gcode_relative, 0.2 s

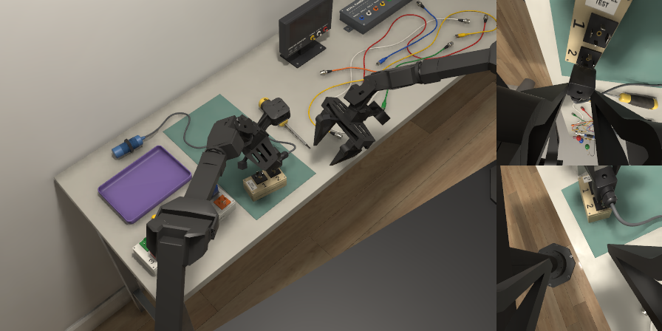R 378 -102 109, 4 54 -84, 100 -5 2, 66. L 440 5 104, 0 -53 -85, 100 -1 1, 27. Camera -263 434 1176, 53 -27 -80, -52 -85 -6

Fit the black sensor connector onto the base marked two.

T2 G91 G1 X1.8 Y1.1 Z-3.7 A0.2 B-0.1 C-0.5 S16.8
